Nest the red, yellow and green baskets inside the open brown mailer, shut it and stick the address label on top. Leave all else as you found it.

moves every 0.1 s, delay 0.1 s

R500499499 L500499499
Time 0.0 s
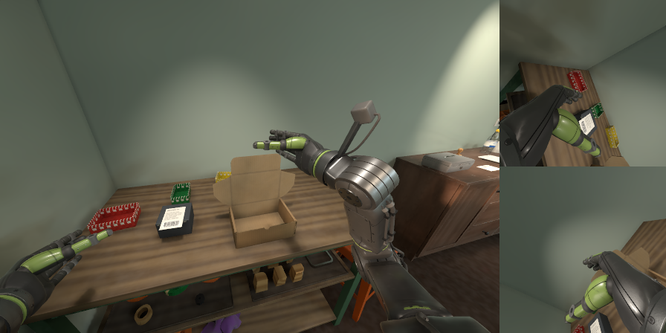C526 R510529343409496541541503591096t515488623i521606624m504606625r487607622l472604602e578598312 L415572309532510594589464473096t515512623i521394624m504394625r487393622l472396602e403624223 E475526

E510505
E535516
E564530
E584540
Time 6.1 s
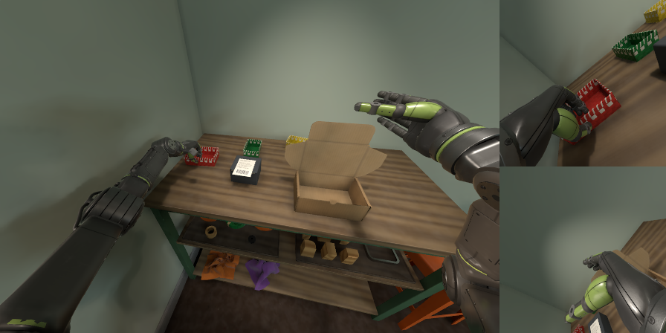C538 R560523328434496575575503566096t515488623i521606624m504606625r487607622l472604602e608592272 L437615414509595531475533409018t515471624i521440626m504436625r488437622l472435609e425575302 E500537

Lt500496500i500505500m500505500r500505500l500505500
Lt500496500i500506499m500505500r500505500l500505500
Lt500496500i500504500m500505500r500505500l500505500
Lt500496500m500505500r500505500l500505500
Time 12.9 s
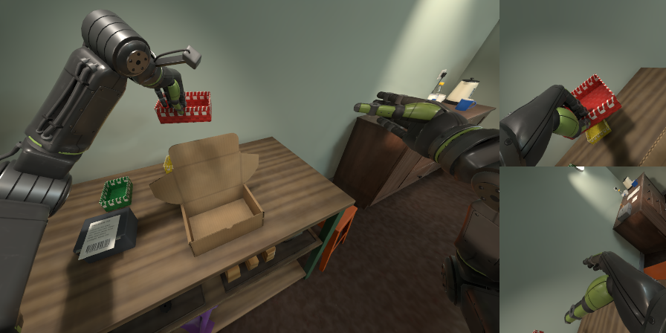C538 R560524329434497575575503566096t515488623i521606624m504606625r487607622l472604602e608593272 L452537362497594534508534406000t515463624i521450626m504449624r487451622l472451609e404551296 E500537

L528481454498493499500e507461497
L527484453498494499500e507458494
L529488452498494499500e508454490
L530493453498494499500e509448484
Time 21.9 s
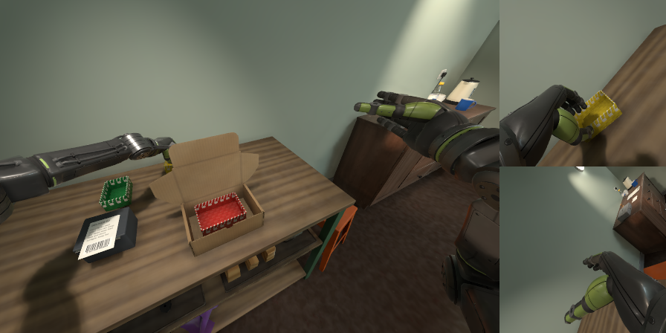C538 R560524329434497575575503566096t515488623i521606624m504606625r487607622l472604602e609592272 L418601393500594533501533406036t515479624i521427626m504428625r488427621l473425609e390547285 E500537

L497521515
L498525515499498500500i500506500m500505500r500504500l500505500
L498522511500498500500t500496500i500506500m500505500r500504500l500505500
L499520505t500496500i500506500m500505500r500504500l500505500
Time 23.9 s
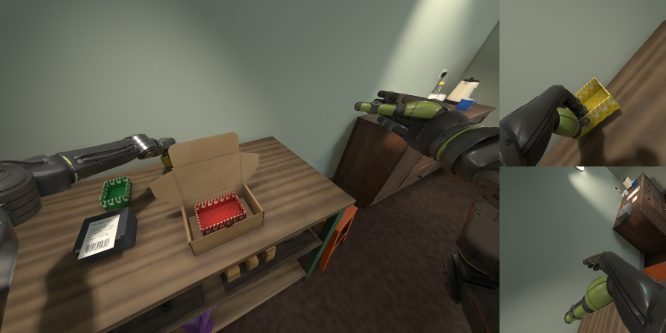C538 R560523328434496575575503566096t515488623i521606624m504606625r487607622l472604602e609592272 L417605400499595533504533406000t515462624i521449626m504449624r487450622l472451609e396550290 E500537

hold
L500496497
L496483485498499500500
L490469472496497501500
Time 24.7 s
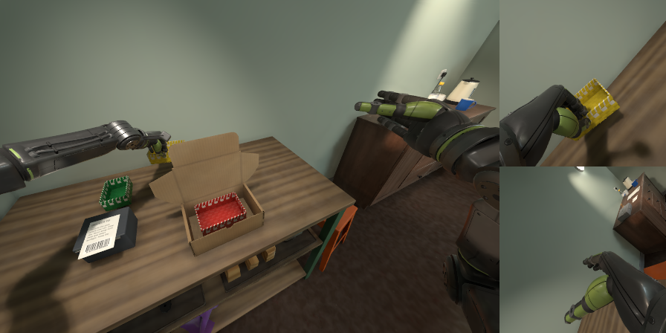C538 R560523328434496575575503566096t515488623i521606624m504606625r487607622l472604602e609592272 L411590387496596527508527404000t515463624i521449626m504449624r488451622l472451609e386541279 E500537

L485471460503503500500
L488475460505504499500
L494484474504503499500
L499494490
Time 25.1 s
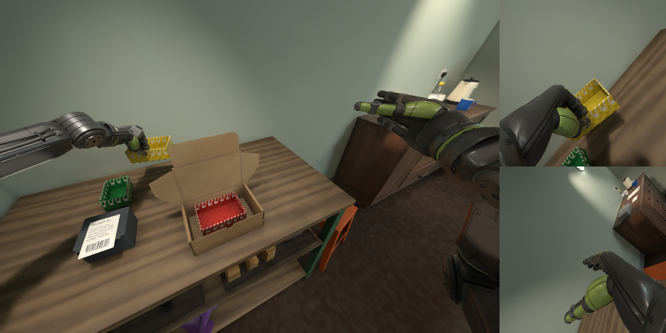C538 R560523329434497575575503566096t515488623i521606624m504606625r487607622l472604602e609592272 L405578369498595532505532405000t515463624i521449626m504449624r488451622l472451609e374541260 E500537

hold
hold
hold
hold
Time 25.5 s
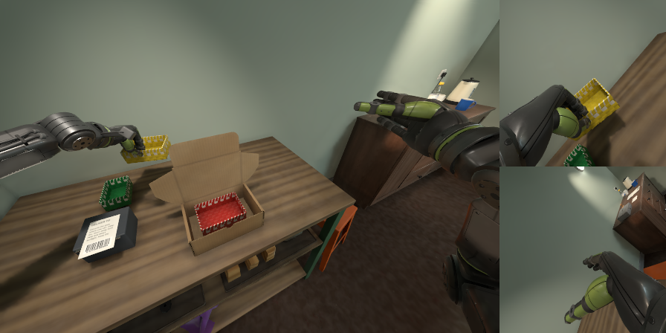C538 R560523329434497575575503566096t515488623i521606624m504606625r487607622l472604602e609592272 L405577368499595532504532405000t515463624i521449626m504449624r488451622l472451609e373541260 E500537

L500498498
L499498498
hold
Li499509497r500503498
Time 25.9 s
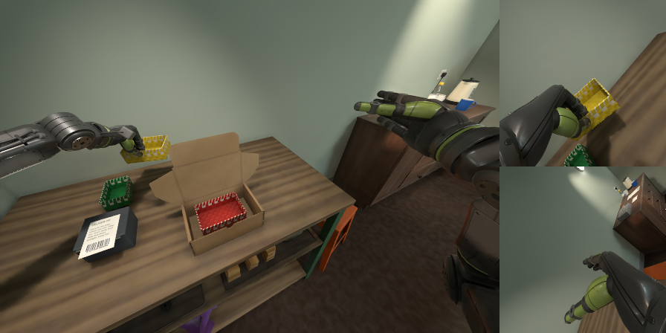C538 R560523329434497575575503566096t515488623i521606624m504606625r487607622l472604602e609592272 L405577368499595532504532405000t515463624i521449626m504449624r488451622l472451609e373541260 E500537

hold
hold
B499497504
B495489516
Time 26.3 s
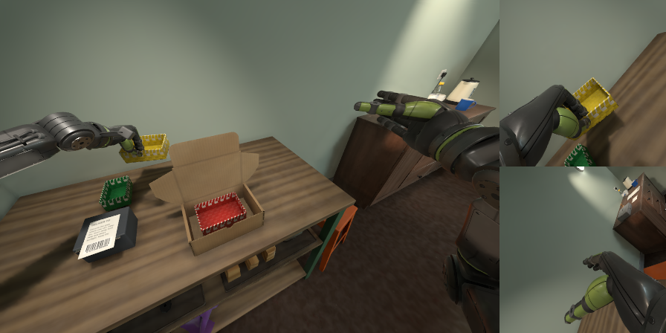C538 R560523329434497575575503566096t515488623i521606624m504606625r487607622l472604602e609592272 L405577368499595532504532405000t515463624i521449626m504449624r487452621l472451609e373541260 E500537

B490478533
B486467548
B484459559
B483454565
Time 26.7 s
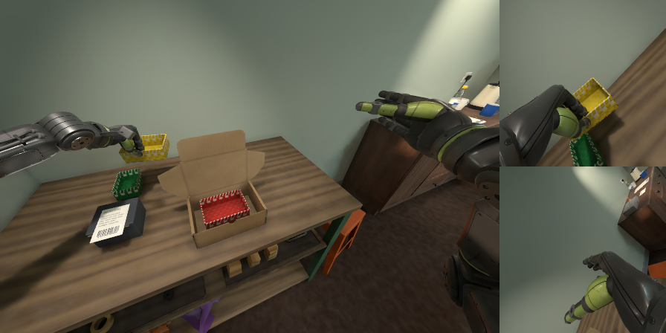C538 R561523328434497575575503566096t515488623i521606624m504606625r487607622l472604602e611592271 L406578367499595532504532405000t515463624i521449626m504449624r487452621l472451609e375541259 E500537

B482454566
B483457562
B486463553
B489472541
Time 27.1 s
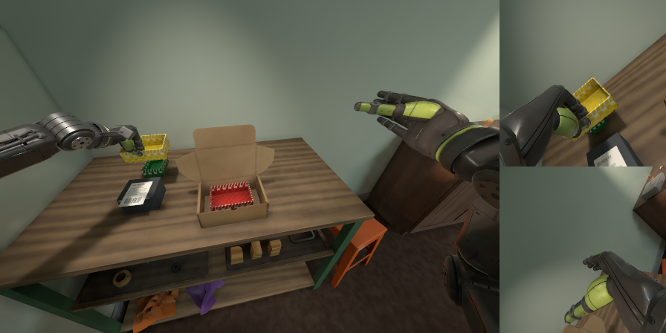C538 R560523329434496575575503566096t515488623i521606624m504606625r487607622l472604602e608592273 L404577368498595532504532405000t515463624i521449626m504449624r487452621l472451609e373542260 E500537

B493484525
hold
hold
hold
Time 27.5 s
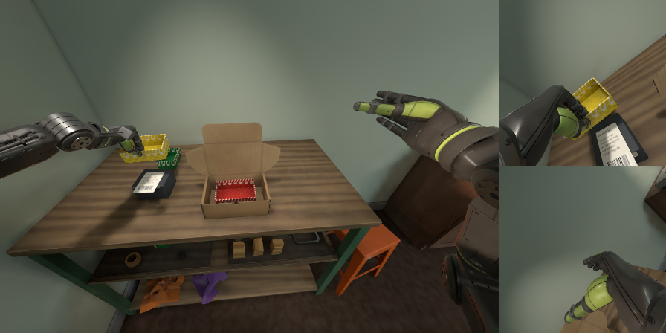C538 R560523329434496575575503566096t515488623i521606624m504606625r487607622l472604602e608592273 L404577368499595532504532405000t515463624i521449626m504449624r487452621l472451609e372542260 E500537

hold
hold
hold
hold
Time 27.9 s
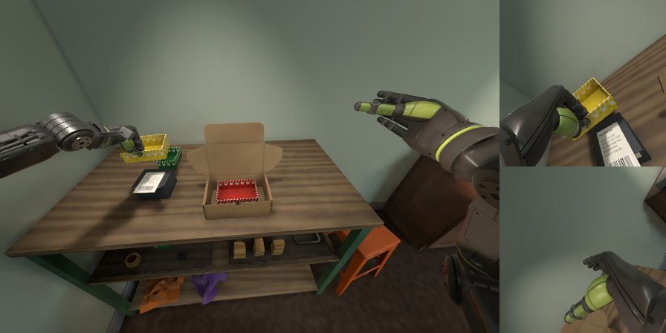C538 R560523329434497575575503566096t515488623i521606624m504606625r487607622l472604602e609592272 L405577368499595532504532405000t515463624i521449626m504449624r487452621l472451609e374541260 E500537

hold
hold
hold
L508497479498501500500
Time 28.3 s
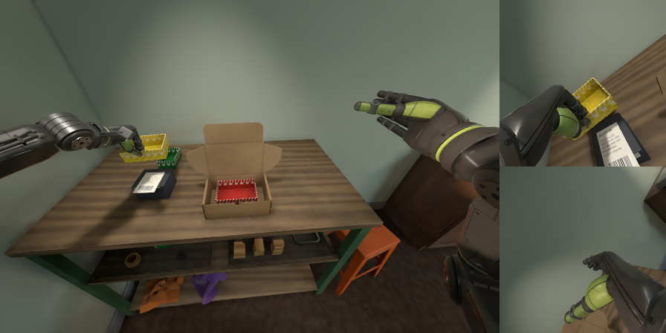C538 R560523329434497575575503566096t515488623i521606624m504606625r487607622l472604602e609592272 L405577368499595532504532405000t515463624i521449626m504449624r487452621l472451609e373541260 E500537

L516495459496501501500
L521493452496501501500
L526492455496501501500
L531491460495502501500
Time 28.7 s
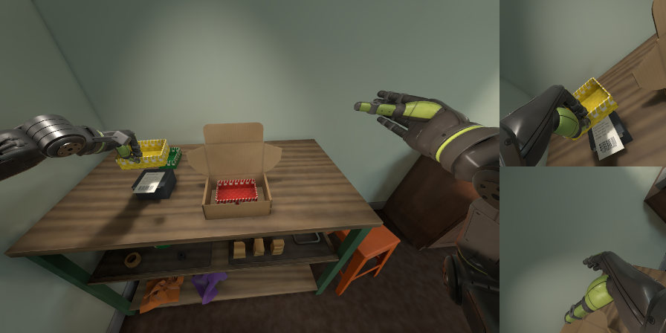C538 R560523329434497575575503566096t515488623i521606624m504606625r487607622l472604602e609592272 L410576354498596528503528404000t515463624i521449626m504449624r487452621l472451609e370543253 E500537

L536490466494502501500t500487496r500501500e502491501
L542490472495501501500e506482509
L547492479496501501500
L549495487496501500500
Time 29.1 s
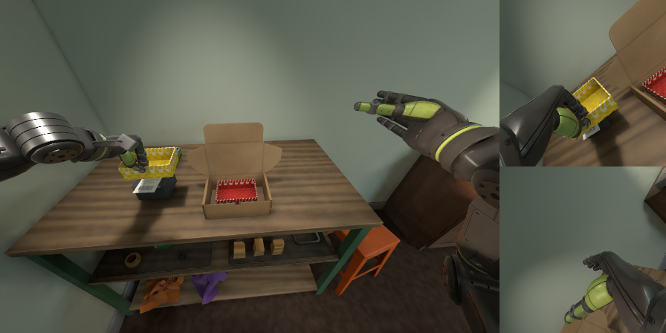C538 R560523329434497575575503566096t515488623i521606624m504606625r487607622l472604602e609592272 L428572338497598521500521402000t515463624i521450626m504449624r487451622l472451609e372538255 E500537

L551499493497501500500i500508497m500502499r501503499
L551503499498501500500
L551506503498501499500e532479538
L550509506i499506498e535482537
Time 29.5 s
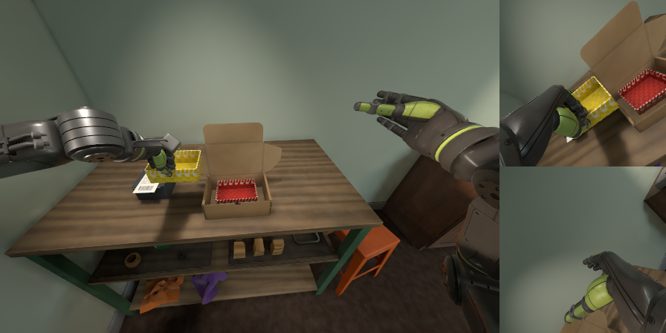C538 R560523329434497575575503566096t515488623i521606624m504606625r487607622l472604602e609592272 L447572335497598518499518402000t515464624i521450625m504450624r487452622l472451609e380531266 E500537

L548513508e537488537
L546516509e539494536
L546516510500500499500e540497534
L545518511e541502532
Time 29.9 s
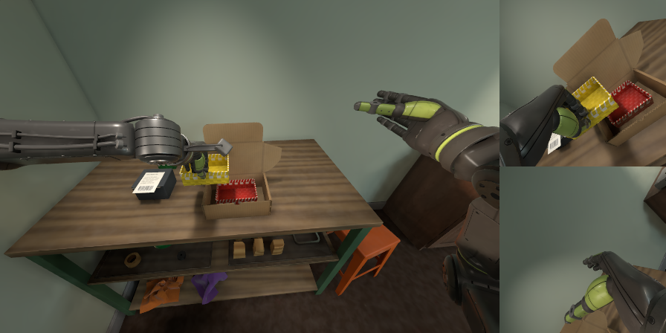C538 R560523329434497575575503566096t515488623i521606624m504606625r487607622l472604602e609592272 L468578339497599517499516401000t515463624i521450626m504450623r487452622l472451609e396525282 E500537

L541518511e539505527
L524512506e524504515
L507503501
hold
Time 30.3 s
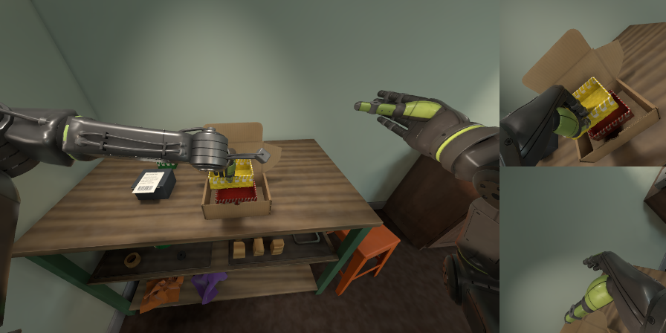C538 R560523329434496575575503566096t515488623i521606624m504606625r487607622l472604602e608592272 L484585343498599516499516401000t515463624i521449626m504450623r487452622l472451609e411525293 E500537

L497498498500500499500
hold
L499500500499500500500
L499503506494501503500
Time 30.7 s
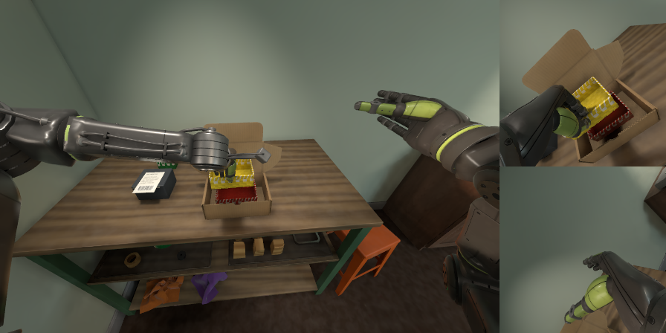C538 R560523329434496575575503566096t515488623i521606624m504606625r487607622l472604602e609592272 L484585343499599516499516401000t515463624i521449626m504450623r487452622l472451609e411526293 E500537

L500506510488502506500
L500509511486502507500
L500513510488502506500
L499518506493501504500
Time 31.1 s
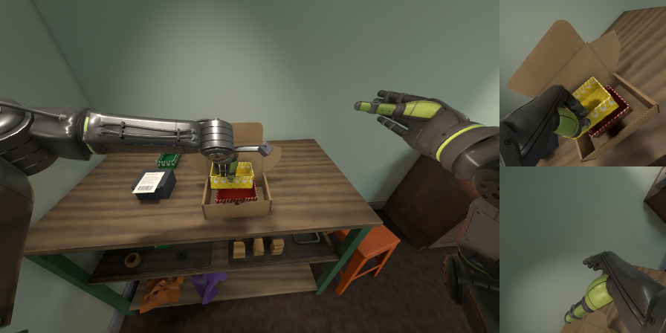C538 R560523329434497575575503566096t515488623i521606624m504606625r487607622l472604602e609592272 L484588347491600501497501400000t515463624i521449626m504450623r487452622l472451609e415527296 E500537

L499521503
L503516504
L507511508
L509507509501499498500e510504505
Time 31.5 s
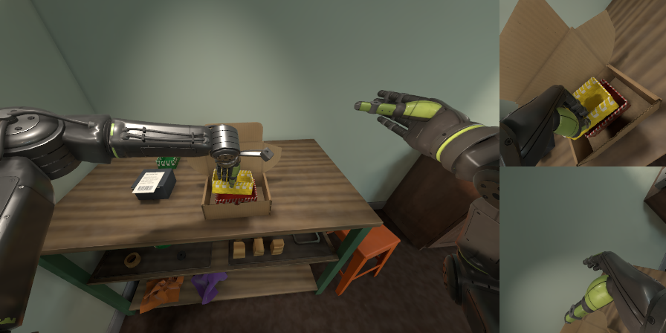C538 R560523329434497575575503566096t515488623i521606624m504606625r487607622l472604602e609592272 L485596349488599495496494400000t515463624i521449626m504450623r487452622l472451609e419531299 E500537

L507506508501499496500
L501507503502499493500
L495511498503499491500t500486495m500501500r501503498
L493515495505499493500
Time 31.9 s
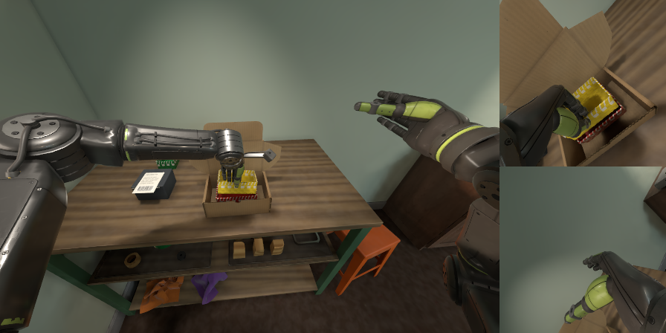C538 R560523329434496575575503566096t515488623i521606624m504606625r487607622l472604602e608592272 L488600352493600496497496400000t515463624i521449626m504450623r488452622l472451609e420534300 E500537

L496517493506499497500
L498519492507499500500
L498518493507500501500r500501499
L499511495e500504501
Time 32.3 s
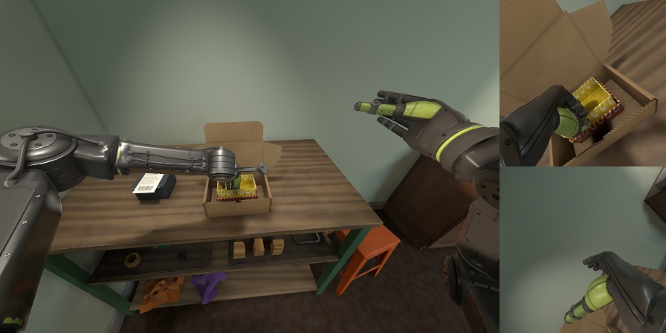C538 R560523329434496575575503566096t515488623i521606624m504606625r487607622l472604602e609592272 L487608351499600505498505400000t515463624i521449626m504450624r488453621l472451609e416539300 E500537

L499502498501500500500e501498500
L499499499
hold
hold
hold
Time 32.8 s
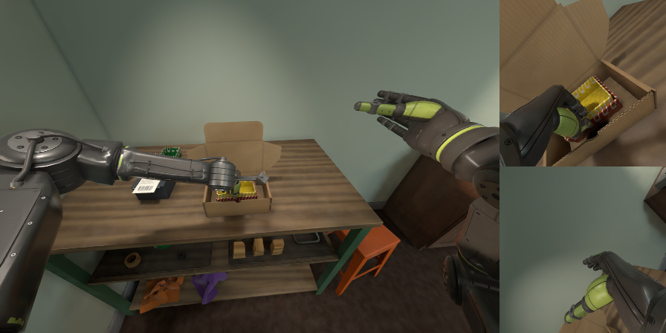C538 R560523329434496575575503566096t515488623i521606624m504606625r487607622l472604602e608592272 L486611350499600508498508400000t515463624i521449626m504450624r488452621l472451609e416540300 E500537

hold
L498500500
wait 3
L499500500t500494498i500504499r500501500
Lt500499500i500499500m500501500r500501500
L499499501t500502500i500498500m500498500r500498500l500498500
L499497501t500504500i500492502m500495500r500496500l500495500
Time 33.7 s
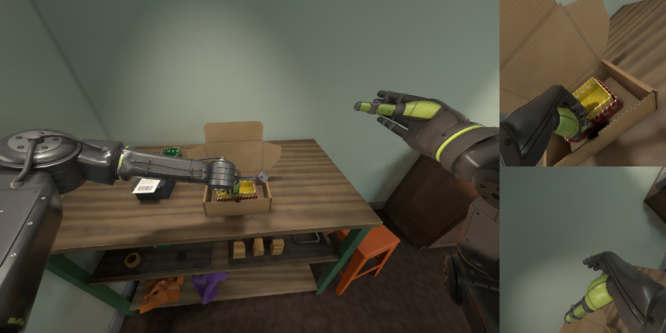C538 R560523329434496575575503566096t515488623i521606624m504606625r487607622l472604602e608592272 L486611350499600508498508400000t515464624i521449626m504450624r487452622l472451609e416540300 E500537

L499492501t500510500i500485500m500489500r500482501l499489500
L500483501t500520499i501475499m500484500r500479501l500476500
L500470501t500514500i500483499m500487501r500484500
L497460500t500506500i500490499m500488501r500491499l501486500
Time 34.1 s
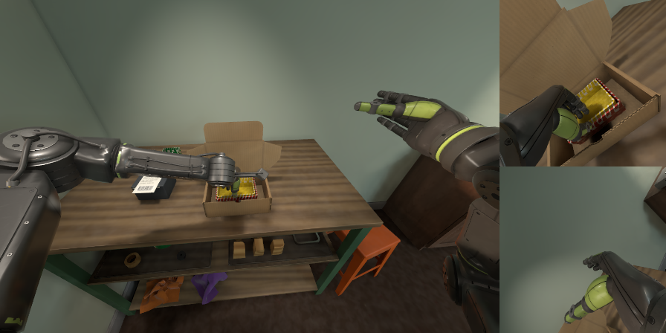C538 R560523329434497575575503566096t515488623i521606624m504606625r487607622l472604602e608592272 L486608351499600508498508400020t515474625i521437626m504440624r487437622l471440609e416538299 E500537

L482458498t500498500r500495499l501495500e484478486
L467461496501500501500i500501500e473478479
L460464496501499501500r500498500l500499500
L458466498500499501500
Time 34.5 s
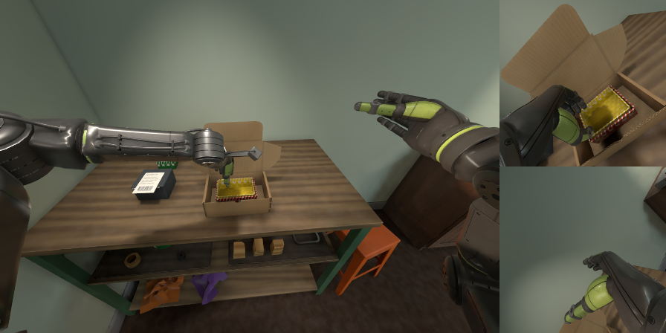C538 R560523329434496575575503566096t515488623i521606624m504606625r487607622l472604602e608592272 L479591351498600509498509400037t515479624i521427626m504428625r487428621l472426609e408529293 E500537

L457467502501500502500
L457469505501500502500
L456472508501499502500e479496479
L455474512502499502500e481497480
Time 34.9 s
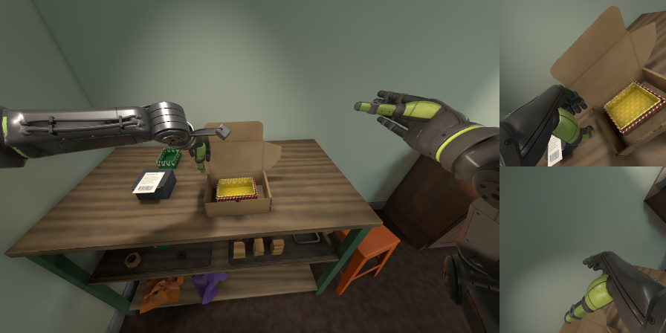C538 R560523329434496575575503566096t515488623i521606624m504606625r487607622l472604602e609592272 L458575352496599510499510400036t515479624i521428626m504428625r487427621l472425609e393526281 E500537

L455479516502499503500
L454484520502499503500
L455491524503499503500
L456498527504498503500
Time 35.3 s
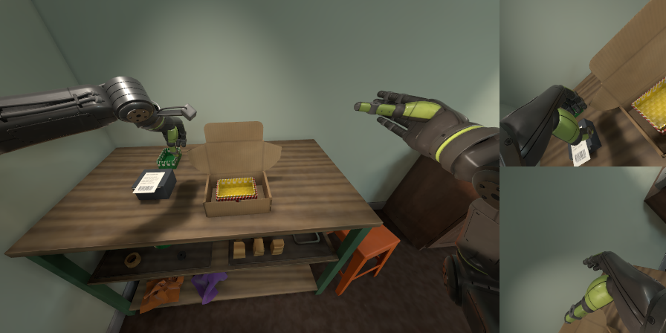C538 R560523329434497575575503566096t515488623i521606624m504606625r487607622l472604602e609592272 L438567361492599512500512401036t515479624i521428626m504428625r487427621l472425609e387528276 E500537

L459505530504498503500e497508500
L462511531505499503500e500508504
L466516532505499504500
L468522533505499504500
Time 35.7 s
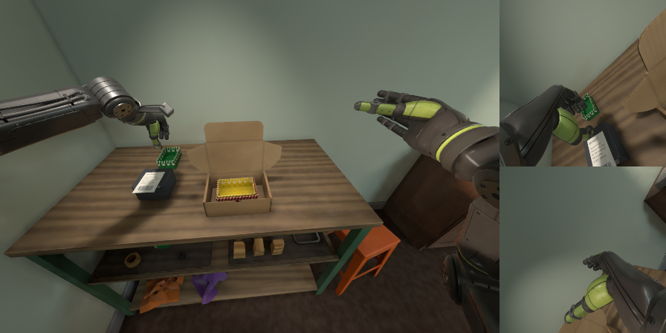C538 R560523329434497575575503566096t515488623i521606624m504606625r487607622l472604602e609592272 L423569373488598517501517401036t515479624i521428626m504428625r487427621l472425609e387531276 E500537

L472528532505499503500
L475532531506499503500
L478535529506499504500
L481538528505499503500e513519518
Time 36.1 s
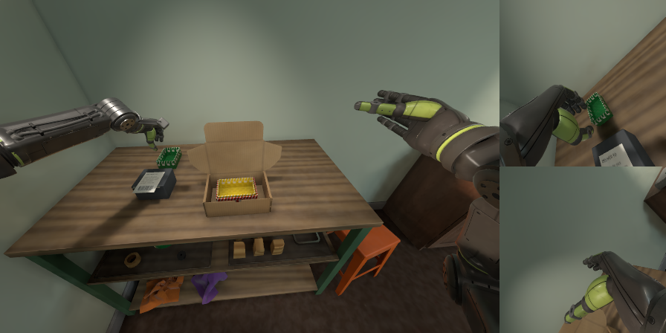C538 R560523329434497575575503566096t515488623i521606624m504606625r487607622l472604602e609592272 L408583389482595524501525403036t515479624i521428626m504428625r487427621l472425609e390540283 E500537

L483540527505499503500e516521520
L486538524505499503500e516523517
L492525514
hold
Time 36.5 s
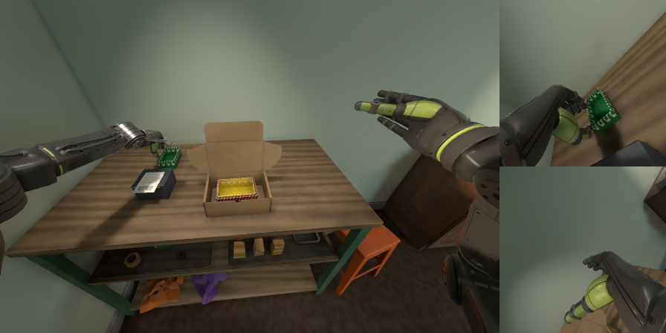C538 R560523328434497575575503566096t515488623i521606624m504606625r487607622l472604602e609592272 L401598400478593529501530405036t515479624i521428626m504428625r487427621l472425609e395547289 E500537

hold
L502498498501500500500
hold
hold
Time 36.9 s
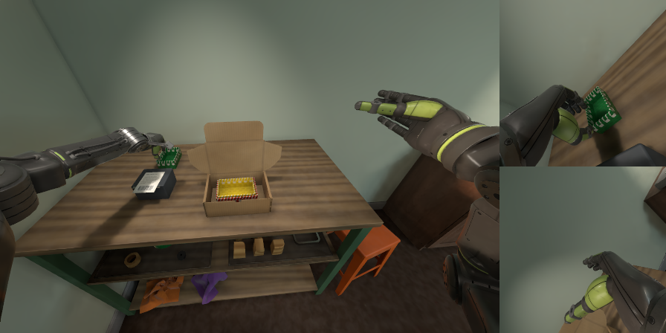C538 R560523328434496575575503566096t515488623i521606624m504606625r487607622l472604602e609592272 L400600401478593530501532405036t515479624i521428626m504428625r487427621l472425609e396549290 E500537

hold
hold
L501498499
L502498499
hold
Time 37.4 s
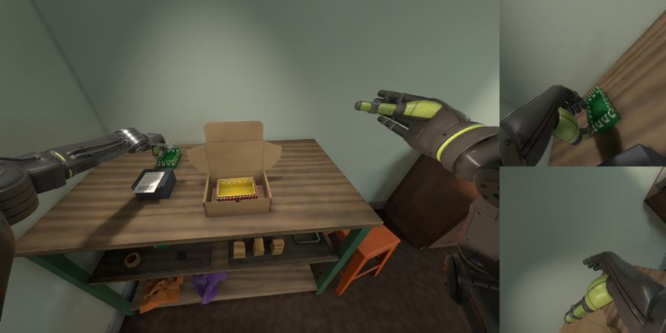C538 R560523328434497575575503566096t515488623i521606624m504606625r487607622l472604602e609592272 L400601401478593530501532405036t515479624i521428626m504428625r487427621l472425609e396549290 E500537

hold
hold
L498510505t500495500i500507499m500504500r500505500l500505500
L496522511
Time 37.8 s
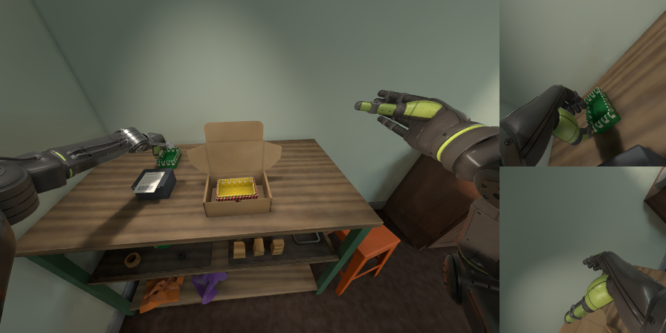C538 R560523328434497575575503566096t515488623i521606624m504606625r487607622l472604602e609592272 L401601402478593531501532405036t515479624i521428626m504428625r487427621l472425609e396549290 E500537

L497526511m500504500l500505500
L498522508t500496500i500504500m500504500r500505500l500505500
L499520504t500496500i500504500m500504500l500505500
L499517500501500500500m500504500r500504500l500506500
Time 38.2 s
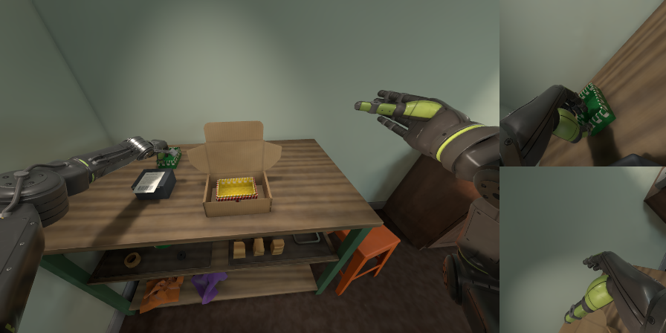C538 R560523328434497575575503566096t515488623i521606624m504606625r487607622l472604602e609592272 L399612406478593530501531405024t515473624i521435625m504433625r487433621l472432609e402556294 E500537

L500510499t500496500i500504500m500505500r500505500l501506500
Lt499496500i500504500m500504500l501506500
Li500504500m500505500r500505500l500506500
Lt500496500i500504500m500505500r500505500l500506500
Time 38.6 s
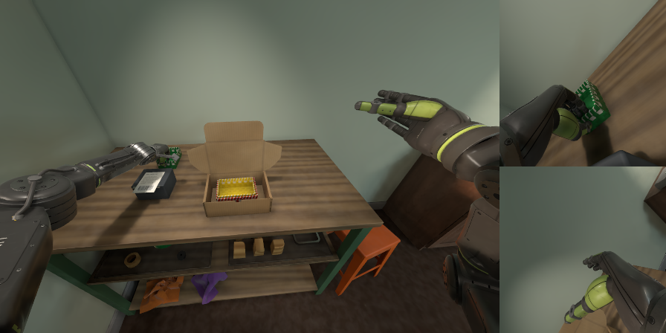C538 R560523328434497575575503566096t515488623i521606624m504606625r487607622l472604602e609592272 L399616406478593531501532405014t515468624i521440625m504439625r487439621l473439609e403559295 E500537

Lt500496500i500504500m500505500r500505500l500506500
Lt500496500i500504500m500505500r500505500l500505500
Lt500495500i500504500m500505500r500505500
L500497498t500495500i500505500m500505500r500505500
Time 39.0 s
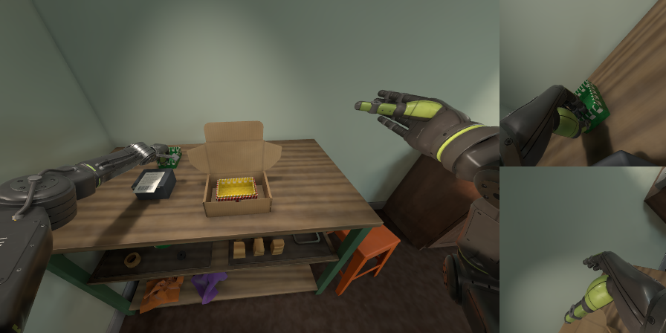C538 R560523328434497575575503566096t515488623i521606624m504606625r487607622l472604602e609592272 L399616406478593531501532405003t515464624i521445625m504445625r487445622l472447610e403559295 E500537

L500493498t500495500m500504500
L500486499t500495498i500502499m501500499r500504500l500502500
L500475499t501490496i499504498m501501499e497486498
L500467498t501485494i499507497m501502498r501502499e497481499
